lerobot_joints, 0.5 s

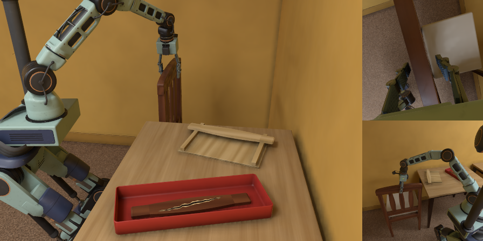R joints -28 42 23 75 -9 54 -32, 477 461 879, 5 23 -97, 99 -16 1, 70. Torso joints 239. Base. Camera 560 -1117 1376, -2 90 -43, 100 1 -2
{"j1.pos": -28.5, "j2.pos": 41.7, "j3.pos": 23.0, "j4.pos": 75.3, "j5.pos": -9.4, "j6.pos": 54.3, "j7.pos": -31.5, "grip.pos": 50, "t1.pos": 239.5, "forward.pos": 0.0, "left.pos": 0.0, "turn_left.pos": 0.0}

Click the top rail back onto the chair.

{"j1.pos": -28.3, "j2.pos": 37.5, "j3.pos": 23.9, "j4.pos": 71.9, "j5.pos": -8.2, "j6.pos": 61.8, "j7.pos": -31.4, "grip.pos": 50, "t1.pos": 239.5, "forward.pos": 0.0, "left.pos": 0.1, "turn_left.pos": 0.0}
